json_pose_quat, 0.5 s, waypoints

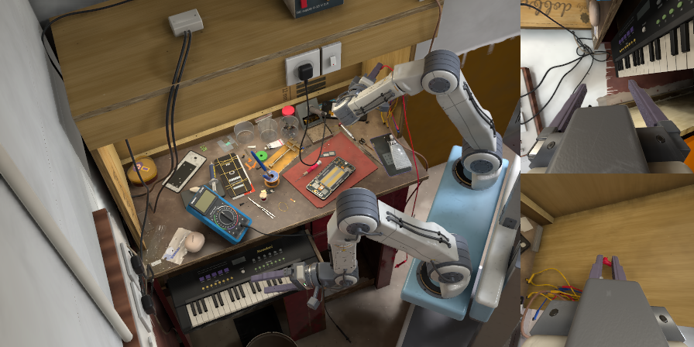R 646 -342 244, -5 -98 -21, -28 -19 94, 16. L 727 376 48, 87 37 -32, -27 -19 -95, 80. Camera 296 999 1597, 31 -50 -81, -90 -42 -9
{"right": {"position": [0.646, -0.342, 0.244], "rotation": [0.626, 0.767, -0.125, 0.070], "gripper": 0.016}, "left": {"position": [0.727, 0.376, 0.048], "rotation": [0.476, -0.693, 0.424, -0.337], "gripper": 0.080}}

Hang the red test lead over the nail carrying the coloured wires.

{"right": {"position": [0.662, -0.333, 0.123], "rotation": [0.620, 0.784, -0.012, -0.016], "gripper": 0.000}}
